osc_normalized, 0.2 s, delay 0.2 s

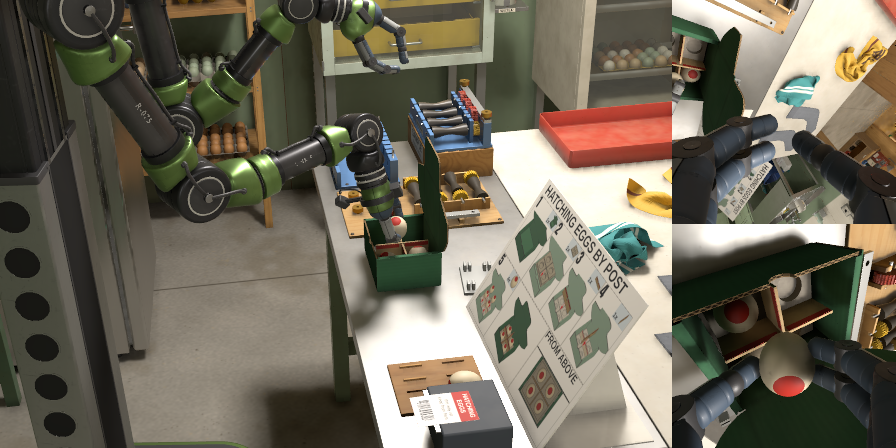R 547 113 117, 28 45 -85, -7 89 45, 35, tips 0 -25 145, 12 26 146, -12 27 146. L 561 280 400, 63 -11 -77, 71 49 51, 11, tips 0 15 145, 12 -14 147, -12 -14 147. Base. Camera 505 -1558 1051, -4 87 -48, 100 2 -4

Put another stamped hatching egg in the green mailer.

[-0.038, 0.112, -0.057, -0.220, -0.054, 0.193, 0.69, 0.000, 0.000, 0.000, 0.000, 0.000, 0.000, 0.000, 0.000, 0.000, 0.000, 0.003, 0.000, 0.000, 0.000, 0.000, 0.82, 0.000, 0.000, 0.000, 0.000, 0.000, 0.000, 0.000, 0.000, 0.000, 0.000, 0.000, 0.000]
